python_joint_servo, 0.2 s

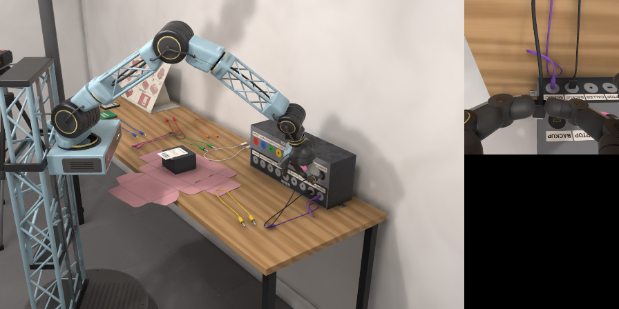R joints 19 48 8 80 18 41 -149, 905 -112 172, 27 25 -93, -56 83 5, 10, tips 0 -20 159, 30 95 176, 0 14 161, -30 95 176. Torso joints 537. Base. Camera 611 -1929 1112, 1 91 -42, 100 -1 0
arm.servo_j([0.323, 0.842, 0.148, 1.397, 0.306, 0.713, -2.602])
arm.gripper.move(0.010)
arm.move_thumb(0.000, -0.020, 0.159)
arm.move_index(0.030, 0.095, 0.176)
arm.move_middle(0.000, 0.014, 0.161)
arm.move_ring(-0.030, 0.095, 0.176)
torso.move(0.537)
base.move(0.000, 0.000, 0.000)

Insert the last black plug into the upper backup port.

arm.servo_j([0.306, 0.841, 0.166, 1.434, 0.296, 0.687, -2.611])
arm.gripper.move(0.000)
arm.move_thumb(0.000, -0.010, 0.153)
arm.move_middle(0.000, -0.002, 0.152)
arm.move_ring(-0.030, 0.094, 0.176)
